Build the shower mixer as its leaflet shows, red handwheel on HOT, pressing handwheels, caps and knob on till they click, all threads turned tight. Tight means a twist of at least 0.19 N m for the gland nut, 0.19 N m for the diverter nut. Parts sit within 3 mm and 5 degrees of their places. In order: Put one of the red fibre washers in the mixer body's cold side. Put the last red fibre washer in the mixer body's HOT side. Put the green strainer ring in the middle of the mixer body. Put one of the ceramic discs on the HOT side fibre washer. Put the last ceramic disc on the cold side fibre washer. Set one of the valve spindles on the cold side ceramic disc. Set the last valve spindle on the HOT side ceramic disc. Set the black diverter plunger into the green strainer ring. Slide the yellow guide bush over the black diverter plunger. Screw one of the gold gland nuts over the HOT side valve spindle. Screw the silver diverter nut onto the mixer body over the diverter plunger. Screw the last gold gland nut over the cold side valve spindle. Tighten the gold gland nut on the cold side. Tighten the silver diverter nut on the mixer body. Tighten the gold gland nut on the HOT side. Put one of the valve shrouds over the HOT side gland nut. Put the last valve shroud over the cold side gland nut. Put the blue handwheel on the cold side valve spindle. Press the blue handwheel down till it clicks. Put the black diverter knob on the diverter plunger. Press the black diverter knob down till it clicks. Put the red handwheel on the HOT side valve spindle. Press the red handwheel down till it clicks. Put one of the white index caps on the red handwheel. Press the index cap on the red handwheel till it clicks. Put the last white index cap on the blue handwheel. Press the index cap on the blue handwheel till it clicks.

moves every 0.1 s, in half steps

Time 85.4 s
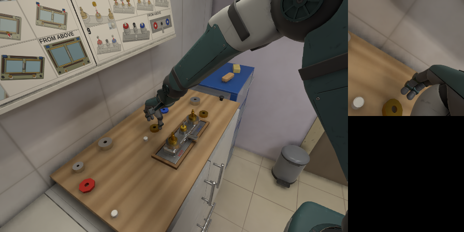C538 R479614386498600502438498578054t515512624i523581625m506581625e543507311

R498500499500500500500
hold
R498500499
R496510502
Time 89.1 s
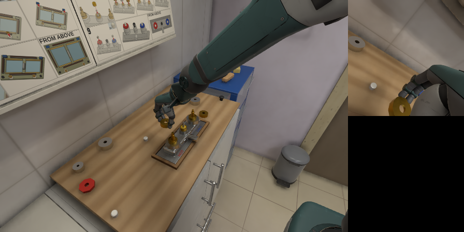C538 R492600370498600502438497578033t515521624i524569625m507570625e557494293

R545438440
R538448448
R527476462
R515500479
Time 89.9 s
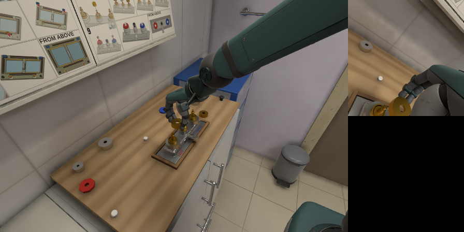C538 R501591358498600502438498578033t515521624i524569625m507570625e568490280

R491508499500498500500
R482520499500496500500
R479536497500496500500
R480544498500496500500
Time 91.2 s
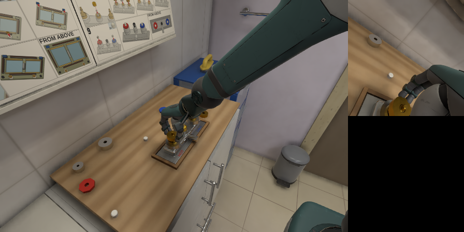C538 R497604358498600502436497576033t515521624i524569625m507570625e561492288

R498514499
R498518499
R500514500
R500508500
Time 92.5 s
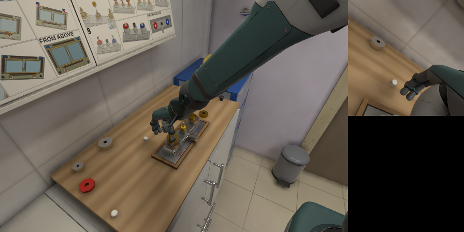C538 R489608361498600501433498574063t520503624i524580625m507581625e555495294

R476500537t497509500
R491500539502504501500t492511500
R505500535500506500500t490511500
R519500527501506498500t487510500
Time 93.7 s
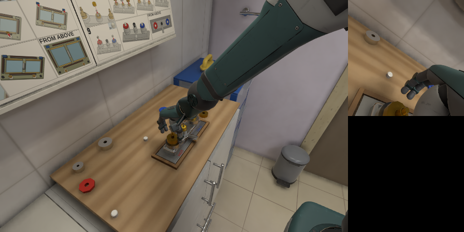C538 R495608362498600502436498577060t506507624i524582625m507582625e557494293

R470500484500492500500t509498501
R465502500500494500500t508501500
R464500514t506504500
R470500527t504507500
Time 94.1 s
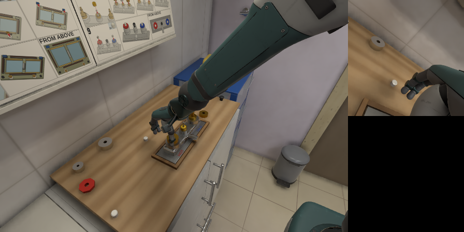C538 R488608361498600502433498574066t519501624i524582625m507582625e554495294

R478500533t500510500
R492498537500504500500t496511500
R506498536500506500500t493512500
R522500525502506501500t491507501
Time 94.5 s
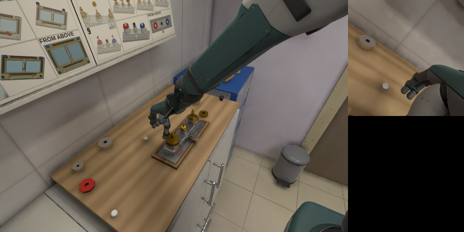C538 R488608369498600501436498577051t525516624i524582625m507582625e552497298

R532504512501506498500t488501501
R537504496501504498500t486496500
R536506482500502500500t487491500
R531504467t491487500
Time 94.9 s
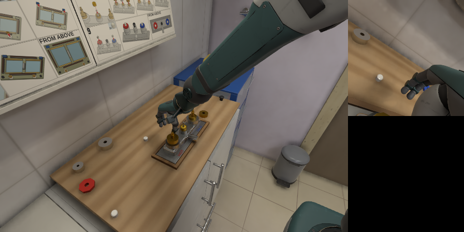C538 R494608369498600502439497579044t508523623i524582625m507582625e555496297

R523504460t498483501
R507504460500496500500t503484501
R492502463500494500500t508488501
R477500472500492500500t509494500
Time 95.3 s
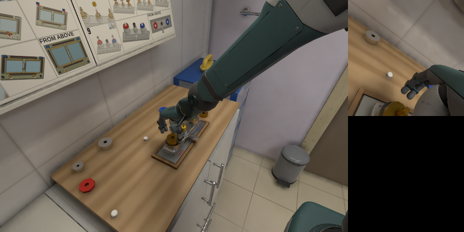C538 R495608361498600502436497577062t509505624i524582625m507582625e557494293

R469500486498492499500t508499500
R465502500498494499500t504505500
R464500514500496500500t502508501
R470500527t501510501
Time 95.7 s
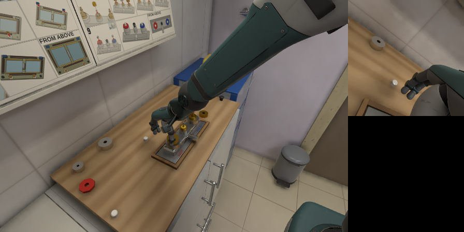C538 R489609361499600501433498574065t517502624i524582625m507582625e554495294

R480500534502502501500t498513500
R494500538502504501500t494514500
R507500535500506500500t490511500
R521502524500506500500t488505500
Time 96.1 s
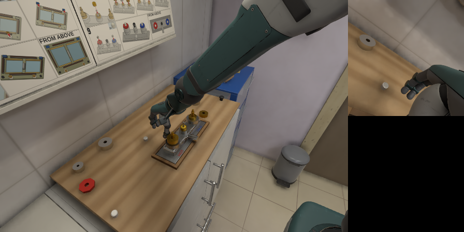C538 R487608368498600502435498576049t522518624i524582625m507582625e552497298

R531502511500506500500t488499500
R537502496500504500500t490495500
R535504484500504500500t492491500
R531504472500500500500t497488500
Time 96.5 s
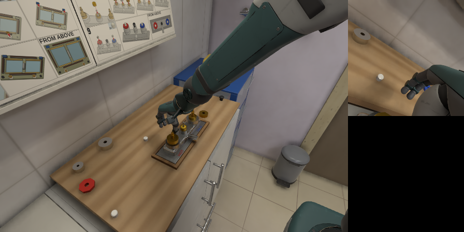C538 R494608368498600502439497579044t507523623i524582625m507582625e555496297

R522504462t502485501
R507502460500496500500t506485501
R494500464500494500500t510489501
R492500479t511494501
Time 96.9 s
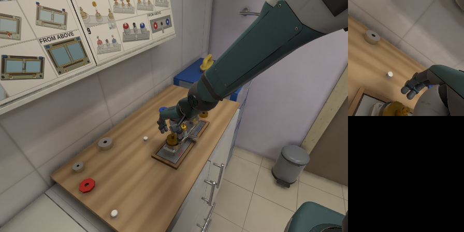C538 R495609361498600502436497577061t511506624i524582625m507582625e557494293

R498500492t509499500
Rt505502500
Rt501505500
R497500498t499505500
R486500496500496500500t498505500
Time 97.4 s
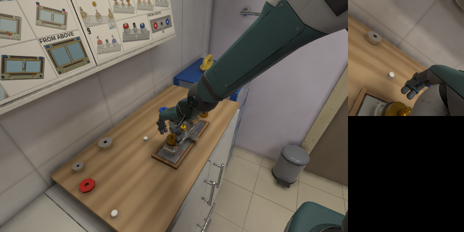C538 R495609361498600502436497577060t517507624i524582625m507582625e557494292

R473500495500494500500
R463500504500494500500t499505500
R460500516t500508501
R467500529t500511501
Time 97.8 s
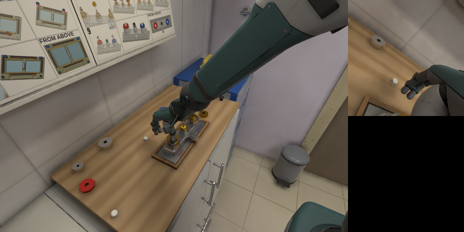C538 R489609361499600501433498574065t518502624i524582625m507582625e554495294

R478498538502502501500t497514500
R493498540502504501500t492516500
R505500535502504501500t489513499
R519502523501506498500t487506500
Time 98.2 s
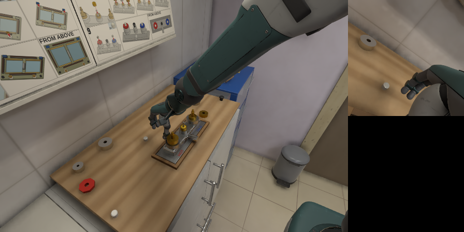C538 R487609367498600501435498576050t524517624i524582625m507582625e552497298

R531500511501506498500t489500499
R534500497t493496500
R532500484502502501500t495493500
R528500472t499490501
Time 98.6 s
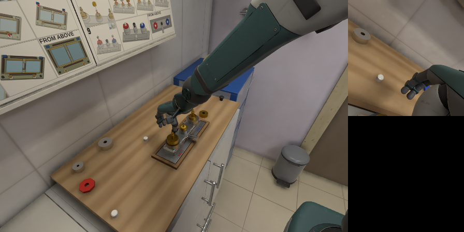C538 R493609369499600502438498578044t509523623i524582625m507582625e555496297

R520500466500500500500t502489501
R506502462498496499500t506488501
R490502462500494500500t510490501
R475500460500490500500t512494501
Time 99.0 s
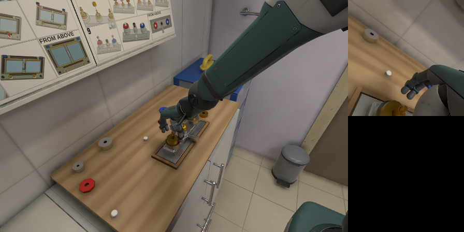C538 R496609363499600502437498577057t506510623i524582625m507582625e557494293

R462498461500488500500t511499501
R453500481500490500500t507501500
R450500510500494500500t501504500
R469500537500502500500t498504500
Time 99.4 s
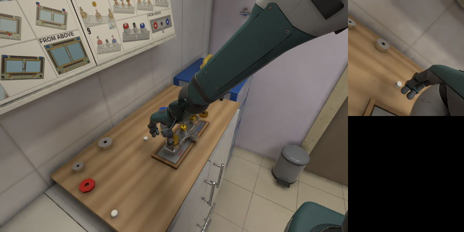C538 R487609358498600502431497572059t518508624i524582625m507582625e554495293

R494500554500508500500
R509500552500510500500t498502500
R515500541500508500500t493501500
R524502526500506500500t489500500
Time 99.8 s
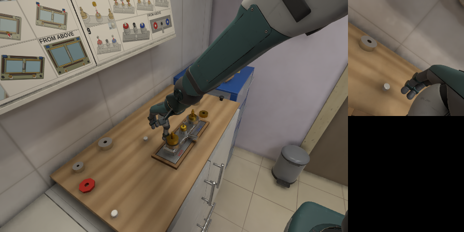C538 R487608368498600501436498576052t525515624i524582625m507582625e552497298

R532504512501506498500t487496500
R538504495t488493500
R536504479500502500500t490490500
R531504467t495487500
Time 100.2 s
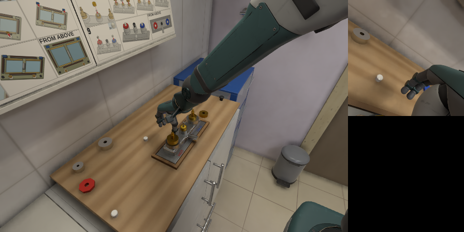C538 R494608369499600502438498579047t508520624i524582625m507582625e555496297

R521502461500498500500t501486500
R507502460500496500500t506487500
R496500463500494500500t509490500
R500500468t509496501
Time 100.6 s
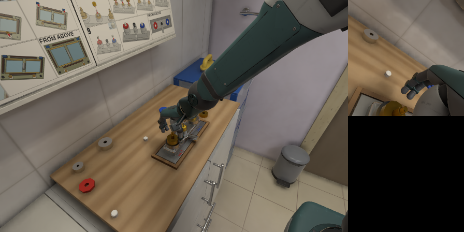C538 R496609362499600502436498577062t510505623i524582625m507582625e557494293

R511500474t506501501
R512500484t503506501
R506500494t501507500
Rt500506500
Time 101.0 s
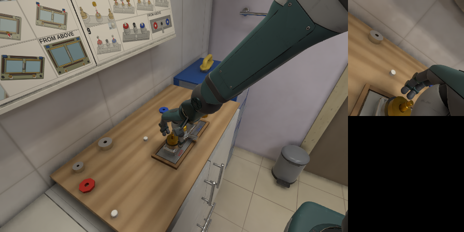C538 R497609358498600502436498577059t515508624i524582625m507582625e558493291

hold
R500496500t500505500i500496500m500496500
R498482499t500503500i500498500m500499500
R495462497t500508500i500496500m500496500
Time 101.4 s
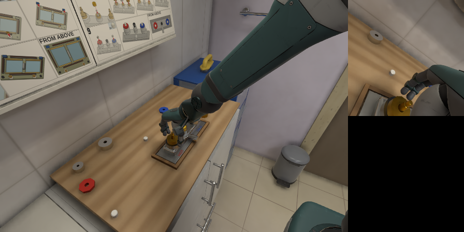C538 R497607358499600502436498577052t515513624i524580625m507580625e559493290

R476442493500494500500t500502500i500499500m500499500
R453434486500490500500t500507500i500496500m500496500
R422458479500484500500t500499500i500499500m500499500
R400492473500480500500i500501500
